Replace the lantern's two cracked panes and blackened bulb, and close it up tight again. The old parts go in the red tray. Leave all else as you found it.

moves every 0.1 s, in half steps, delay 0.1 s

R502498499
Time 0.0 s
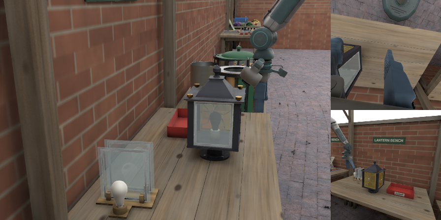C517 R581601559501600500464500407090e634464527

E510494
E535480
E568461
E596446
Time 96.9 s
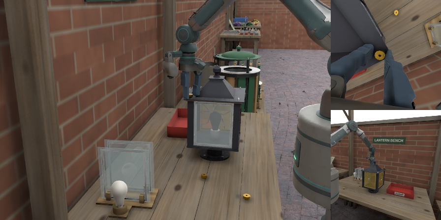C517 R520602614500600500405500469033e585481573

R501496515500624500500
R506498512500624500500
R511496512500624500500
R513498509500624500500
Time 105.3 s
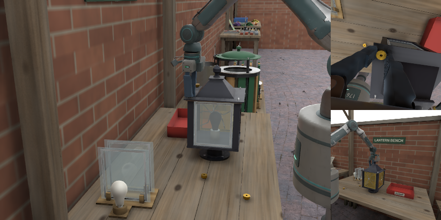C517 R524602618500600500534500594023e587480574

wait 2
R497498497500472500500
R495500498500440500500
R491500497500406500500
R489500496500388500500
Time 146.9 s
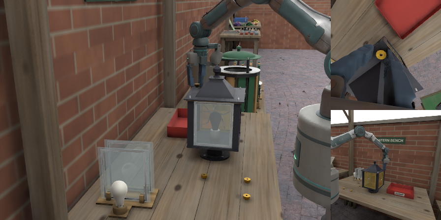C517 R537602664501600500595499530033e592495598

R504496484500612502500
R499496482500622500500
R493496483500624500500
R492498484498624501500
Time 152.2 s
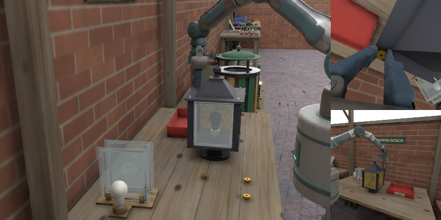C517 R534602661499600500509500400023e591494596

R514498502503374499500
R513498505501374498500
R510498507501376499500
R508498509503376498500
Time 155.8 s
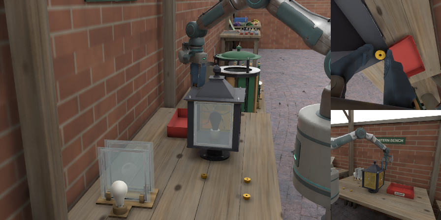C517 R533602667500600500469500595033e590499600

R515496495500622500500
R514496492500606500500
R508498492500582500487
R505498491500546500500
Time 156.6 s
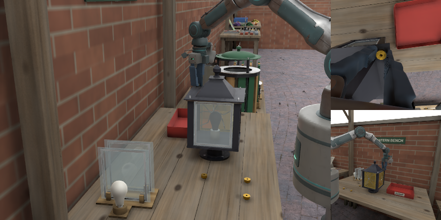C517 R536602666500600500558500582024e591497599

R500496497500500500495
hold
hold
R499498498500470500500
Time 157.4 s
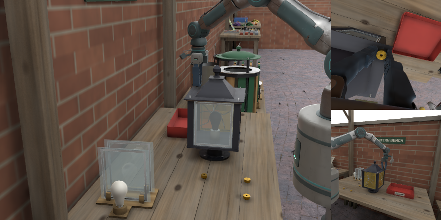C517 R535602666501600500515500599023e591498599

R488498493500374500500
R490498490500376500500
R490498487500376500500
R493498485500376500500
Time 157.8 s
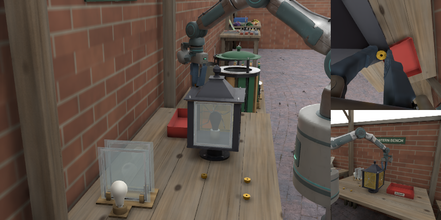C517 R532602666500600500434500575022e590499599

R495498483500376500500
R498498480500376500500
R500498481500376500500
R504498480500376500500
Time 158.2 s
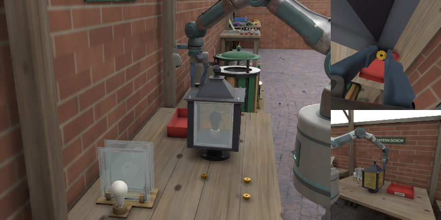C517 R531602664500600501400500497022e589498598

R507498481500376500500
R511498483501376498500
R512498484499376497500
R516498487500376497500
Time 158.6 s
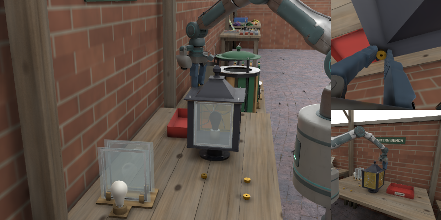C517 R532602661499600500447500415023e590495597

R517498489501376497500
R516498492501374497500
R518498496502374498500
R516498499500376498500
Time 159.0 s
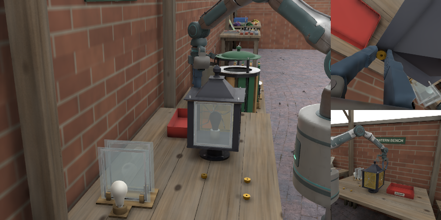C517 R535602661499600500531500405023e591494596

R515496500501376498500
R513496505503376499500
R510496507503376500500
R507496507503376498500
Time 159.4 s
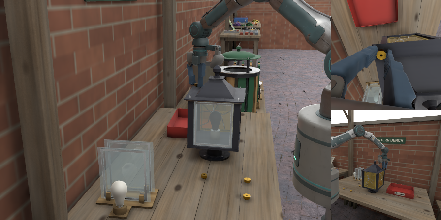C517 R536602662500600499588500452023e592494597

R506496508504378498500
R503496508502394500500
R502496504502418500510
R502498500502452500500
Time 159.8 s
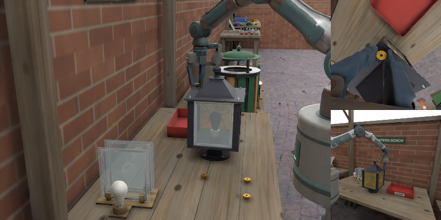C517 R537602664501600500594500534023e592495598

hold
R501496498
R501496498500506500500
R504496495500530500500
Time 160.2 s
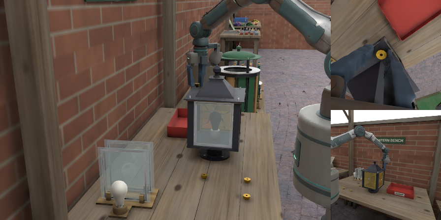C517 R537602664500600500591500542033e592495598

R508498492500560500500
R507496488499590502500
R504498484500612502500
R499496482500622500500
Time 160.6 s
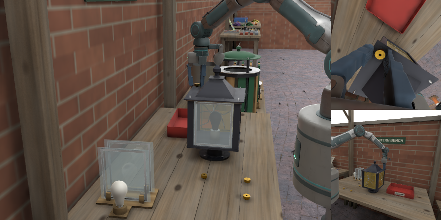C517 R538602663500600500599500486033e593494597

R495496482500624500500
R492496484498624501500
R488498486498624501500
R487498490499624501500
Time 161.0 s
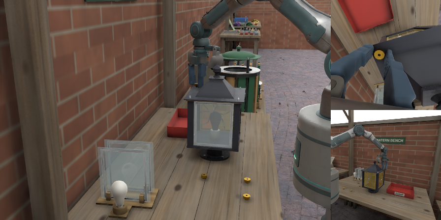C517 R536602660500600500553500415033e592493596

R485496493500624500500
R486496497500626500500
R486496498498626500500
R488498503498624502500
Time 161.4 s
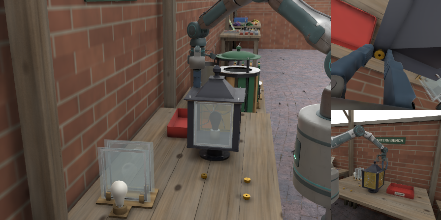C517 R533602660500600500468500405033e590495596

R489498506499624503500
R492498510500624500500
R493496510500624500500
R497496512500624500500
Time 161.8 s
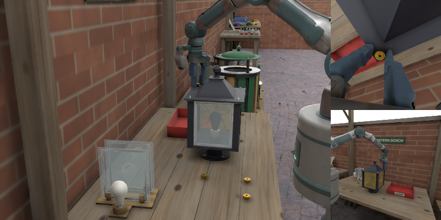C517 R531602662500600500407500463033e589497597

R499496513499626502500
R504498513500626502500
R507496512500624500500
R511496509500624500500
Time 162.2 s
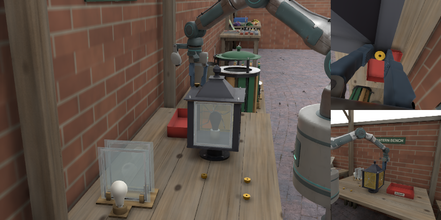C517 R531602665500600500407500538033e589499599

R512496509500624500500
R515498505500624500500
R516498502500624500500
R516496498500624500500
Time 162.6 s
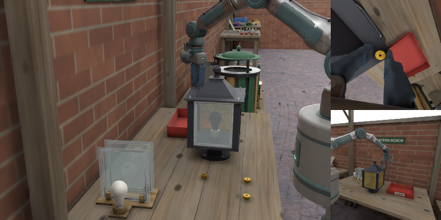C517 R533602667500600500480500598033e590499600

R517496495500622500500
R514496492500606500500
R508496490500582500487
R505498491500546500500
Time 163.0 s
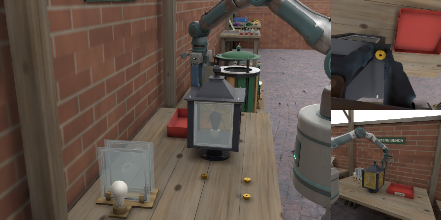C517 R536602666500600500551500586030e592497599

R501498495500518500500
R501498494
hold
R501498494500500500495
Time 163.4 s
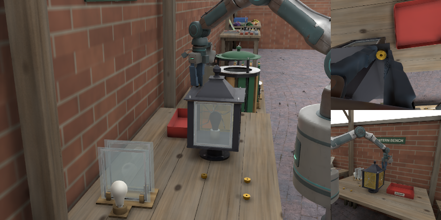C517 R536602666500600500558500582023e592497599

hold
hold
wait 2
R499498498500470500500
R494498499500438500500
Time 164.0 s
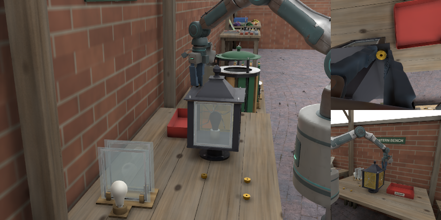C517 R536602666500600500553500585023e591497599

R491498501500406500500
R488498499500388500500
R487498497500378502500
R488498495500376502500
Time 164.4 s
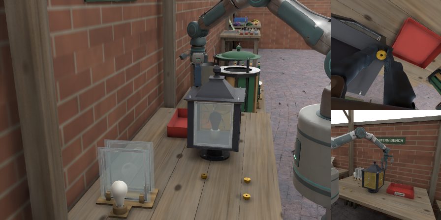C517 R534602666501600500482500598022e590498599

R488498490500376500500
R490498487500376500500
R491498484500376500500
R495498483500374500500
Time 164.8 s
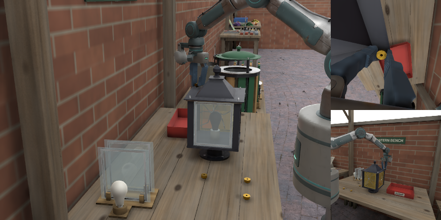C517 R532602665501600500413500550022e589499599

R496498481500374500500
R500498481500376500500
R505498482500376500500
R507498481500376500500
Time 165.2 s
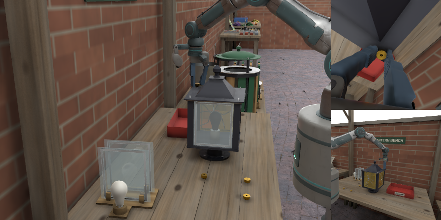C517 R531602663500600501403500475022e589497598

R511498483498376499500
R513498484499376497500
R514498486500376497500
R515498490501376497500
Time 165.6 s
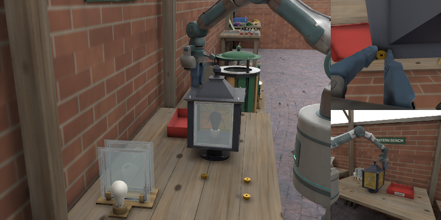C517 R533602661499600500467500406023e590495596

R517498494501376497500
R516498496502376498500
R516498499502376498500
R514498502501376498500
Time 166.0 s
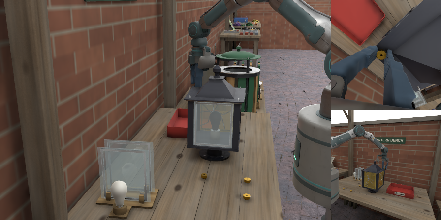C517 R535602661500600500551500414023e592494597

R513498505501376498500
R510498507503376500500
R509498509503376500500
R504498509502378499500
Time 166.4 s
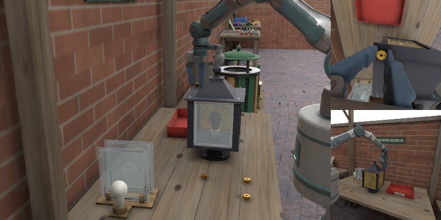C517 R537602663500600499599500483023e592494598

R501498508502394500500
R502498506502418500510
R502498502502452500500
hold
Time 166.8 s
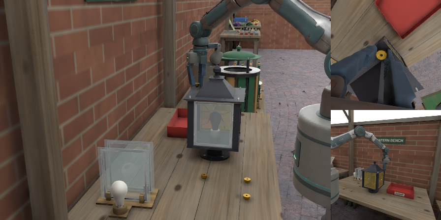C517 R537602664501600499592500539031e592496599

R501496498
R501496498502506501500
R504496495502530501500
R508496492500560500500
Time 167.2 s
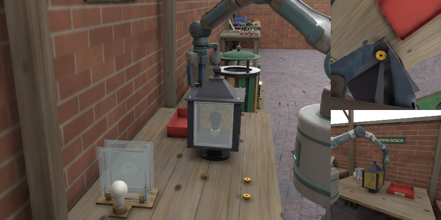C517 R537602664500600500594500535033e592495598

R507496488500592500500
R504498482500612500500
R497498480500622500500
R495496483498624502500
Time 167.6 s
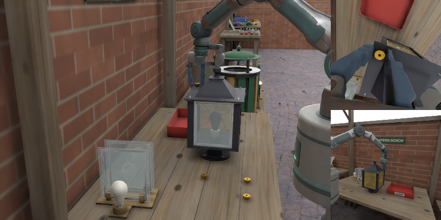C517 R538602662500600500597500475033e593494597

R492496486498624501500
R489496488498624501500
R486498489500624500500
R485498491500624500500
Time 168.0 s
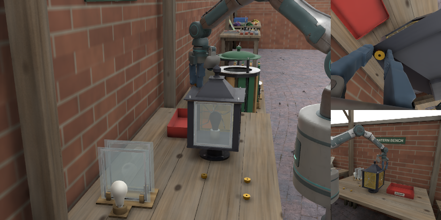C517 R535602660500600500533500406033e591493596

R487496495499624502500
R486496500500626502500
R488496505498626502500
R487498506498624501500
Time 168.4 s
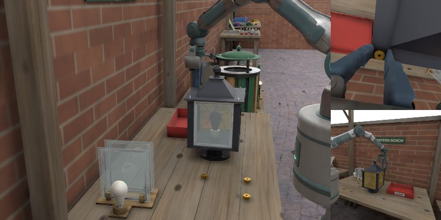C517 R532602660500600500449500414033e590495596

R492498510498624501500
R493496510500624500500
R498496511500624500500
R499498513500624500500
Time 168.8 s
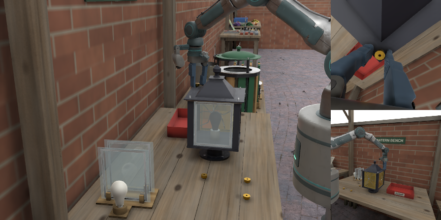C517 R530602662500600500404500473033e589497597

R504498515500624502500
R507496514500626502500
R511496509500626500500
R513496507500624500500
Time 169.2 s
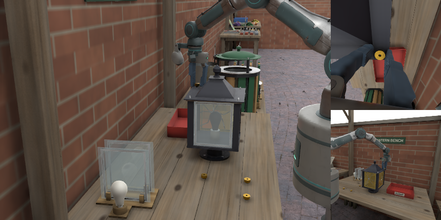C517 R531602666500600500418500557033e589499599

R514496504500624500500
R516496502500624500500
R518496499500624500500
R517498497500620500500
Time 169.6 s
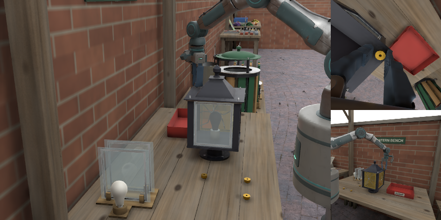C517 R534602667500600500501500600033e591499600

R514496492500606500500
R508496490500582500487
R504496489500548500500
hold
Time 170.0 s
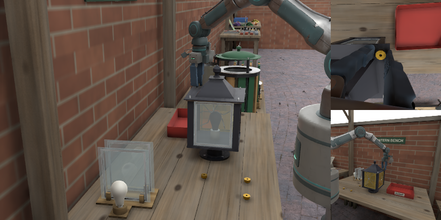C517 R536602666500600500557500582023e592497599

hold
hold
R500498497500500500496
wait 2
R499498498500472500500
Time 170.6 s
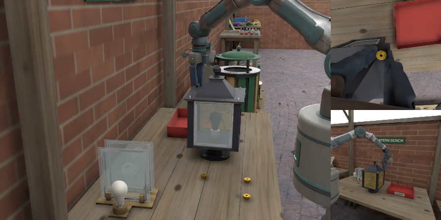C517 R536602666500600500558500582023e591497599

R496498498500440500500
R493498500500408500500
R490498498501390502500
R488498495501378502500
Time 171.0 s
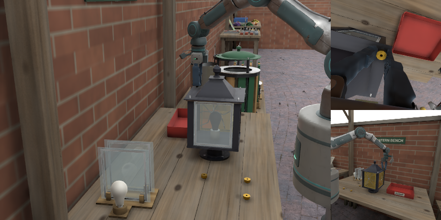C517 R535602666501600500515500599023e591498599

R490498493500376500500
R489498490500376500500
R492498488500378500500
R493498485502378501500
